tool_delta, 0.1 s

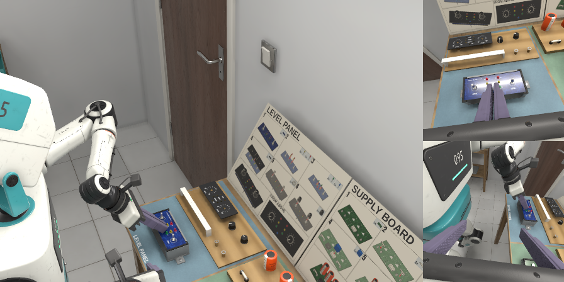R -226 877 704, -30 61 73, 93 0 38, 128. L -167 995 982, 56 78 26, 42 0 -91, 4. Camera 1056, -1 58 82, 100 2 0

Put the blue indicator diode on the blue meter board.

R500500500 L499499501500499500507
